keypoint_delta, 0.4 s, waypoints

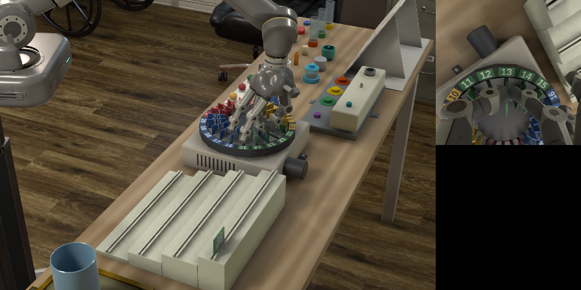R 131 953 1590, -7 100 -4, -88 -8 -47, 0, tips 0 -12 175, 30 95 176, 0 8 178, -30 95 176. Base. Camera 1104, 0 54 84, 100 0 0

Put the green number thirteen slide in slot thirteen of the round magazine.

R500511500t500510496i500500500m500482491r500500500 B500500500
